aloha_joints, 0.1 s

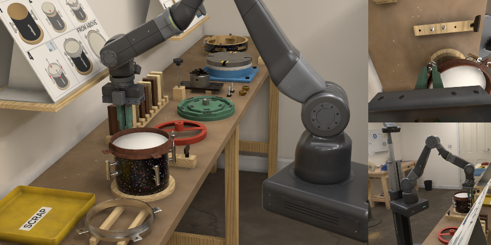R joints -28 44 75 0 61 96, 579 198 993, 0 0 -100, -93 -38 0, 10. Torso joints 509. Base. Camera -594 1350 1618, 60 -72 -36, -78 -63 -3
[-0.482, 0.759, 1.317, -0.002, 1.068, 1.669, 0.09, 0.509, 0.000, 0.000, 0.000]

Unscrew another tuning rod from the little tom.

[-0.485, 0.757, 1.321, -0.007, 1.060, 1.675, 0.00, 0.509, 0.000, 0.000, 0.000]
